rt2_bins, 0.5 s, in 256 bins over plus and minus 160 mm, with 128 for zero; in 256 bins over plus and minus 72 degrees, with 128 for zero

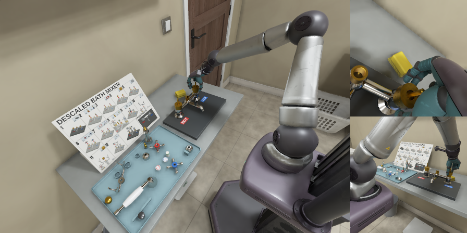R 591 -196 924, -2 -1 -100, 100 -2 -2, 48, tips 15 15 124, 24 78 125, 6 79 125, -10 40 66, -21 39 59. Base. Camera 121 470 1504, 50 -50 -71, -76 -64 -9

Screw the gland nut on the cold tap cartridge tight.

0 129 126 129 128 127 234 152 128 132 128 128 124 128 128 124 128 128 128 128 128 128 128 128 128 128
